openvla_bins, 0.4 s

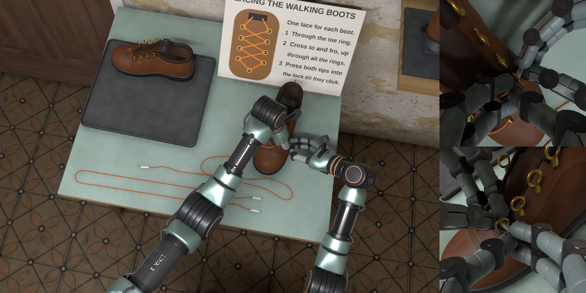R 222 -3 1400, -67 -35 65, 73 -48 49, 0, tips 0 -5 145, 12 6 146, -12 6 146. L 186 -17 1386, 26 30 92, 47 79 -39, 0, tips 0 4 146, 12 -7 148, -12 -1 147. Base. Camera 2144, 1 -36 -93

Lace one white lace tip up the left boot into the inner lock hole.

128 128 128 128 128 128 0 128 128 128 128 128 128 128 128 128 128 128 128 128 128 128 10 128 137 129 128 122 128 128 120 128 128 128 128
